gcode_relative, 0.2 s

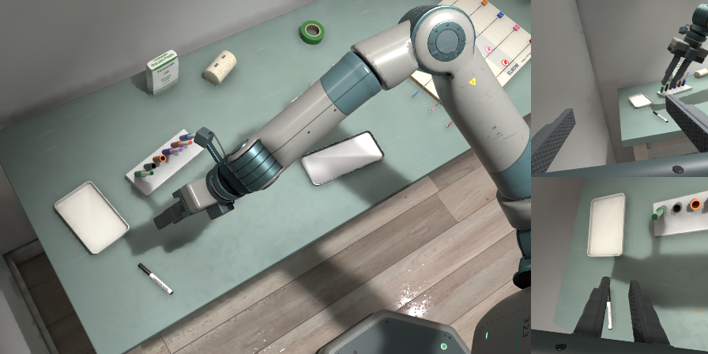R 756 -139 112, 50 18 -85, -57 -67 -47, 27. L 616 278 227, 69 -72 -9, -72 -69 -4, 128. Camera 645 231 1133, -4 -45 -89, -97 -21 15

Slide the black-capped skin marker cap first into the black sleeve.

T1 G91 G1 X-11.2 Y29.9 Z-12.6 A-10.0 B-2.5 C2.4 S30.1
T2 G91 G1 X0.0 Y0.5 Z-0.1
